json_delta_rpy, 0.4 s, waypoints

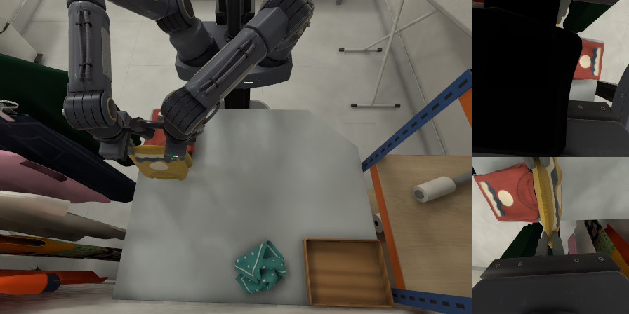R 555 -271 223, -13 -11 -99, 99 0 -13, 7. L 550 -152 224, -12 -36 -93, -99 -1 13, 6. Base. Camera 851 42 817, -42 -3 -91, -3 100 -2

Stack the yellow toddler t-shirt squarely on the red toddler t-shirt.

{"right": {"position": {"x": -149.5, "y": -5.2, "z": -33.3}, "rotation": {"roll": 1.0, "pitch": -22.7, "yaw": -0.8}, "grip": 0.04}, "left": {"position": {"x": -148.9, "y": -5.3, "z": -32.4}, "rotation": {"roll": 1.0, "pitch": -22.9, "yaw": -1.0}, "grip": 0.04}, "base": {"forward": -0.1, "left": -0.2, "turn_left": 0.0}}
